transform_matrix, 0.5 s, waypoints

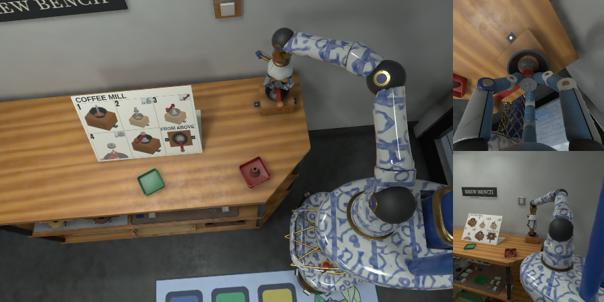R 361 -482 147, -1 1 -100, -88 -47 1, 22, tips 0 -20 146, 16 8 146, -14 12 145. Base. Camera 435 215 1294, 8 -34 -94, -100 -8 -6
matrix: 0.469 -0.883 -0.013 0.361 -0.883 -0.469 0.013 -0.482 -0.018 0.005 -1.000 0.147; gripper: 0.022; thumb: 0.000 -0.020 0.146; index: 0.016 0.008 0.146; middle: -0.014 0.012 0.145
base: 0.000 0.000 0.000

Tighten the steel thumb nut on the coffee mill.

matrix: 0.491 -0.871 -0.015 0.362 -0.871 -0.492 0.014 -0.482 -0.019 0.006 -1.000 0.147; gripper: 0.008; thumb: 0.000 -0.014 0.143; index: 0.007 0.005 0.142; middle: -0.008 0.004 0.141
base: 0.000 0.000 0.001
